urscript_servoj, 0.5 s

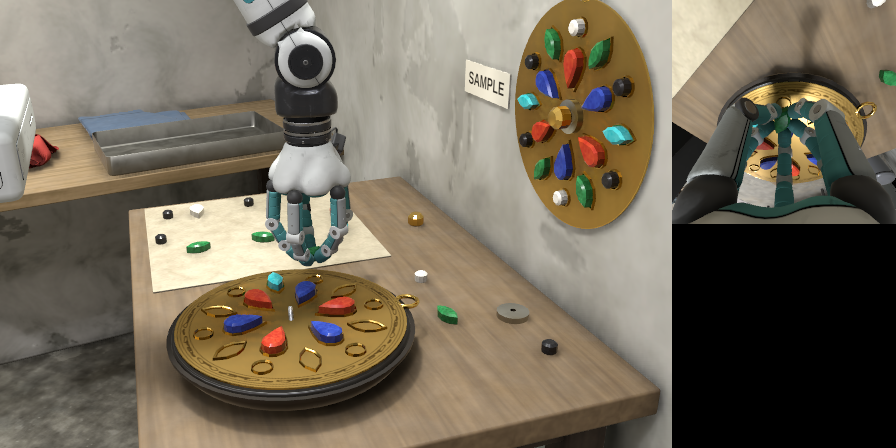R joints 14 31 119 1 30 80, 497 -107 89, 0 1 -100, -9 -100 -1, 18, tips 0 -19 147, 18 -5 147, 8 11 146, -10 16 147, -18 -6 147. Torso joints 748. Base. Camera 258 -916 470, 30 88 -38, 94 -33 -3
servoj([0.2467, 0.5472, 2.0788, 0.0151, 0.5199, 1.3974])
rq_move(226)
set_thumb([0.000, -0.019, 0.147])
set_index([0.018, -0.005, 0.147])
set_middle([0.008, 0.011, 0.146])
set_ring([-0.010, 0.016, 0.147])
set_little([-0.018, -0.006, 0.147])
set_torso([0.748])
set_base([0.000, 0.000, 0.0000])

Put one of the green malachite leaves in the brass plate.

servoj([0.3207, 0.6698, 1.9420, 0.0066, 0.5238, 1.4043])
rq_move(249)
set_thumb([0.000, -0.012, 0.144])
set_index([0.011, -0.004, 0.143])
set_middle([0.004, 0.006, 0.143])
set_ring([-0.007, 0.009, 0.143])
set_little([-0.011, -0.003, 0.143])
set_base([0.000, 0.000, -0.0002])
